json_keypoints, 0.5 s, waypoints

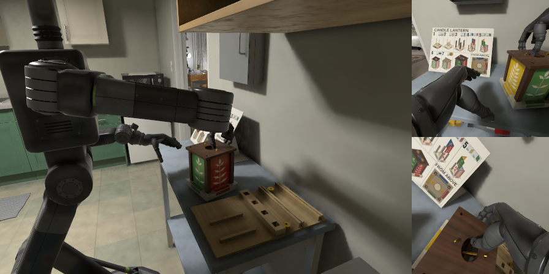R 509 -19 181, -1 -1 -100, 99 17 -1, 45, tips 16 15 124, 24 75 126, 7 75 124, -10 43 56, -22 42 51. L 340 155 111, 46 -52 -71, -88 -39 -28, 96, tips 15 12 123, 21 -106 124, 4 -106 125, -13 -107 122, -28 -104 102. Base. Camera 94 -794 540, 38 86 -35, 91 -42 -2
{"right": {"points": [509.3, -17.6, 300.8, 476.3, -24.3, 181.1, 540.8, -13.5, 180.6], "thumb": [15.7, 14.9, 124.4], "index": [24.4, 75.3, 125.5], "middle": [6.6, 75.3, 124.4], "ring": [-9.8, 43.1, 55.8], "little": [-22.0, 41.6, 50.6]}, "left": {"points": [284.0, 218.2, 196.3, 288.8, 132.7, 94.1, 390.5, 177.7, 127.1], "thumb": [15.0, 12.0, 123.1], "index": [21.1, -105.7, 124.2], "middle": [4.0, -106.2, 125.3], "ring": [-12.6, -106.9, 121.5], "little": [-28.1, -104.4, 102.2]}, "base": [0.0, 0.0, 0.000]}

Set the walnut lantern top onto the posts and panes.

{"right": {"points": [511.4, -23.3, 295.6, 474.4, -25.9, 176.3, 543.2, -14.3, 175.1], "thumb": [15.5, 12.4, 124.7], "index": [24.6, 78.1, 125.8], "middle": [6.6, 78.2, 124.8], "ring": [-9.9, 43.3, 55.7], "little": [-21.6, 41.7, 50.6]}, "left": {"points": [283.9, 218.2, 196.3, 288.7, 132.8, 94.2, 390.4, 177.8, 127.2]}, "base": [0.1, 0.2, 0.000]}
